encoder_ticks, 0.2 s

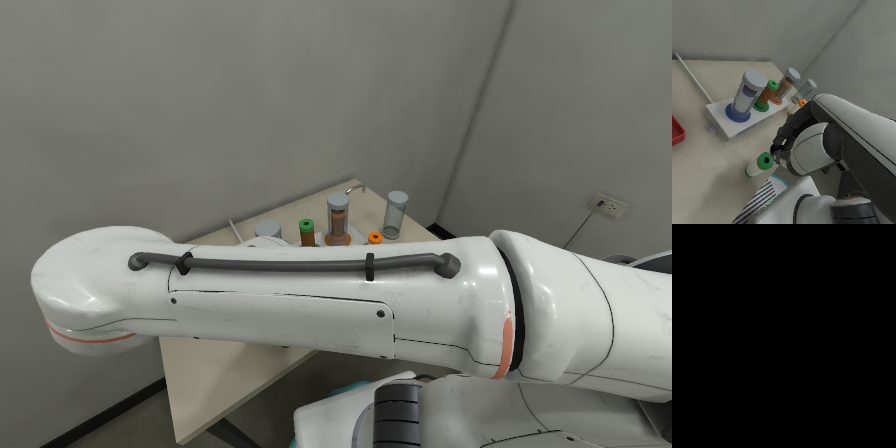R joints -65 -24 124 -79 119 73, 310 176 185, 7 -5 -100, 67 -74 8, 5, tips 21 54 176, 34 80 178, 8 80 177, -14 60 80, -31 60 72. Torso joints 315. Camera 20 134 609, 72 -21 -67, -28 -96 0
1311,1770,3459,1150,3403,2883,5,21,54,176,34,80,178,8,80,177,-14,60,80,-31,60,72,315

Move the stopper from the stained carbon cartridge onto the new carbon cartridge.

1313,1784,3466,1164,3405,2904,0,24,76,168,31,68,173,8,69,172,-14,61,80,-31,60,72,315
